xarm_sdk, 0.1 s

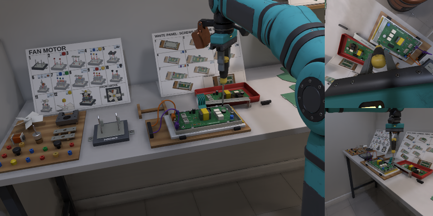R 689 121 215, -1 -3 -100, -82 57 -1, 31. Camera -210 266 566, 86 9 -50, 5 -100 -8
arm.set_servo_cartesian([689.2, 121.4, 215.0, -179.7, -1.8, -124.6])
arm.set_gripper_position(239)

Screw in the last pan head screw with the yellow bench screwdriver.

arm.set_servo_cartesian([690.2, 120.6, 212.8, -179.7, -1.9, -159.1])
arm.set_gripper_position(1)
